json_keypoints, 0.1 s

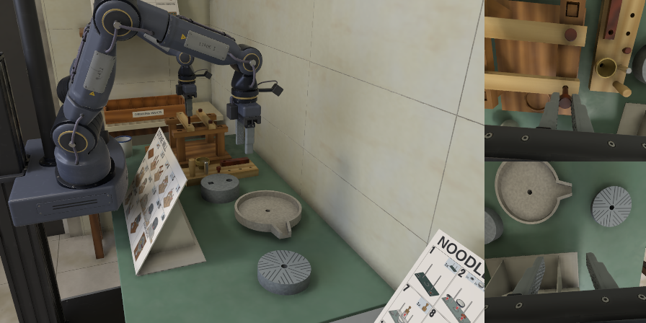R 472 -328 322, 0 0 -100, 0 -100 0, 59. L 461 282 234, 0 0 -100, -1 -100 0, 16. Base. Camera 114 -1280 726, 32 86 -41, 94 -34 1
{"right": {"points": [471.9, -328.3, 442.3, 471.8, -288.6, 322.4, 471.8, -367.8, 322.3]}, "left": {"points": [460.7, 281.2, 353.9, 460.9, 263.6, 233.9, 461.2, 300.0, 234.0]}, "base": [0.0, 0.0, 0.000]}

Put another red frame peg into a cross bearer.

{"right": {"points": [472.0, -328.2, 442.3, 471.9, -288.6, 322.3, 471.9, -367.8, 322.3]}, "left": {"points": [460.5, 281.2, 348.4, 461.0, 271.6, 228.4, 461.1, 292.0, 228.5]}}
